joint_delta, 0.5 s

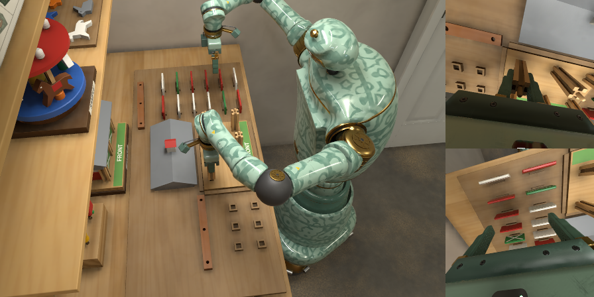R joints 130 62 -101 113 -114 121 -171, 444 -304 197, 0 0 -100, 0 100 0, 110. L joints 118 32 -104 101 134 -100 97, 499 132 117, 0 0 -100, -1 -100 0, 25. Torso joints 260. Base. Camera 540 874 1193, -7 -60 -80, -99 11 0

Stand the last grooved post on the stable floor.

L486500497503481511499490
